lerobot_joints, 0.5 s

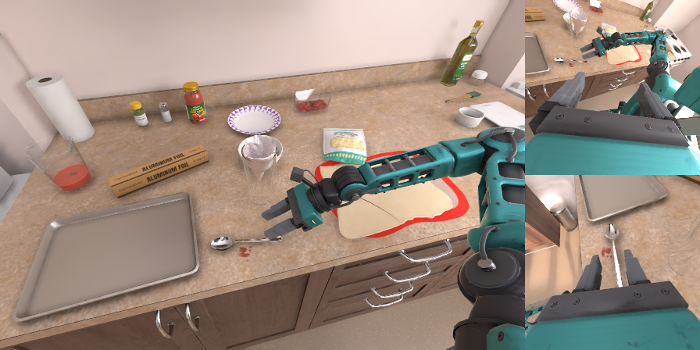R joints 33 94 -49 129 -96 21 -2, 429 -263 989, 64 51 -57, 62 -78 0, 43. L joints 77 36 -19 129 -67 83 31, 271 52 1277, 6 -88 -46, -94 -20 26, 94. Torso joints 201. Camera 255 41 1499, 38 -60 -70, -85 -52 -1
{"right_j1.pos": 33.2, "right_j2.pos": 93.7, "right_j3.pos": -48.5, "right_j4.pos": 129.5, "right_j5.pos": -95.8, "right_j6.pos": 21.2, "right_j7.pos": -1.7, "right_grip.pos": 45, "left_j1.pos": 76.8, "left_j2.pos": 35.9, "left_j3.pos": -18.6, "left_j4.pos": 129.4, "left_j5.pos": -66.5, "left_j6.pos": 82.8, "left_j7.pos": 30.7, "left_grip.pos": 100, "t1.pos": 201.2}

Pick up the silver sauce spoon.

{"right_j1.pos": 31.7, "right_j2.pos": 91.1, "right_j3.pos": -49.9, "right_j4.pos": 128.1, "right_j5.pos": -101.1, "right_j6.pos": 20.1, "right_j7.pos": 0.8, "right_grip.pos": 35, "left_j1.pos": 76.8, "left_j2.pos": 35.9, "left_j3.pos": -18.6, "left_j4.pos": 129.4, "left_j5.pos": -66.5, "left_j6.pos": 82.8, "left_j7.pos": 30.7, "left_grip.pos": 100, "t1.pos": 201.2}
